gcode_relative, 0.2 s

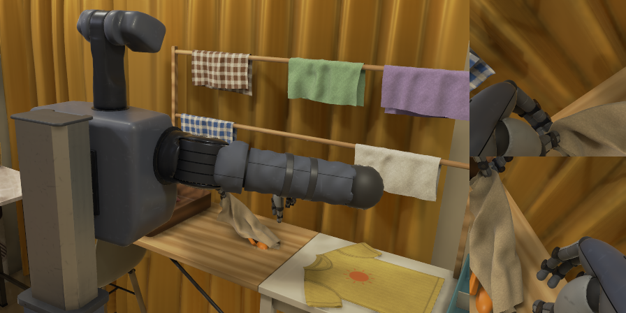R 533 -226 112, 16 8 -98, 88 45 18, 21, tips 14 29 125, 26 65 125, 6 65 125, -10 40 66, -22 39 59. L 581 -7 122, 29 -4 -96, -95 11 -29, 0, tips 18 -43 122, 17 -57 126, 5 -51 124, -10 -43 56, -22 -42 51. Base. Camera -715 -689 680, 86 43 -28, 46 -89 4

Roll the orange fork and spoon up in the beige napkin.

T1 G91 G1 X-4.3 Y5.8 Z-3.5 A-0.7 B0.8 C6.7 S21.2
T1 M100 (index) -0.9 -0.9 0.0
